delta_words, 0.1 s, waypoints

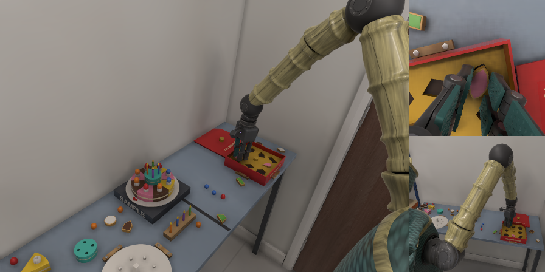R 220 661 922, 0 100 0, -39 0 92, 21. Base. Camera 714, 5 53 84, 100 -10 0

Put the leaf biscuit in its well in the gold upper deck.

R down 9 near 1 tipaway 0 close 21 B500500500
